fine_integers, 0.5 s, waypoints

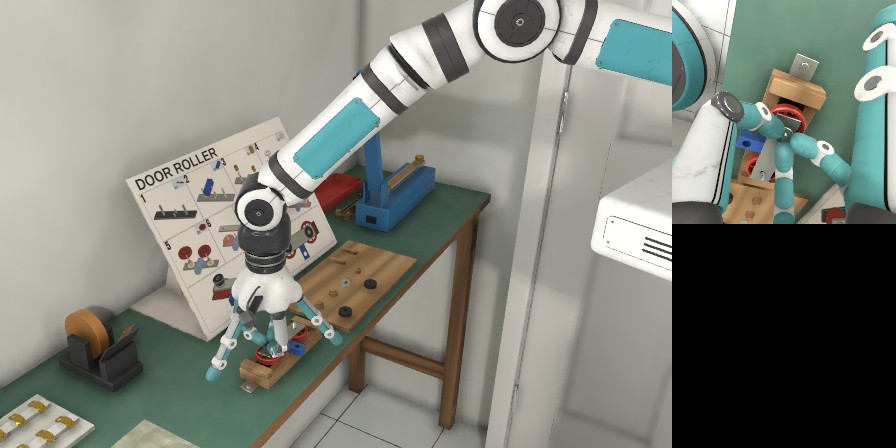R 527 465 35, 0 0 -100, 96 -28 0, 12, tips 0 -14 132, 102 -33 139, 8 11 133, -9 12 133, -102 -34 139. Camera -153 959 665, 65 -61 -44, -68 -73 1
52673,46518,3547,25153,18816,-2,1217,0,-1371,13242,10166,-3346,13867,795,1129,13263,-875,1185,13265,-10159,-3379,13864

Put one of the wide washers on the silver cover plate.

52600,46462,3131,25151,18815,-5,1234,0,-1468,13242,10202,-3367,13858,800,1233,13272,-869,1290,13276,-10109,-3320,13924
